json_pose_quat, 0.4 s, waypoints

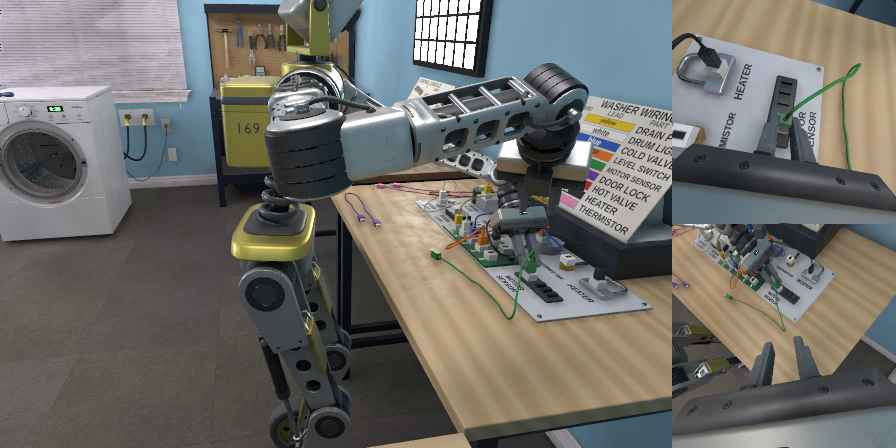R 415 -321 273, 25 52 -81, 90 -44 0, 28. L 523 -75 49, 14 -65 -74, -98 -22 0, 17. Base. Camera 133 -990 515, -3 92 -39, 100 4 0
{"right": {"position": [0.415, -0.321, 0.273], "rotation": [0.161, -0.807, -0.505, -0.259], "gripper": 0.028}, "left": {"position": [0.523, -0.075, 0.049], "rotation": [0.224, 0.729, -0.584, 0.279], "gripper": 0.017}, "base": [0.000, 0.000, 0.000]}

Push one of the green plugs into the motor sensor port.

{"right": {"position": [0.415, -0.321, 0.274]}, "left": {"position": [0.523, -0.074, 0.050], "gripper": 0.028}}
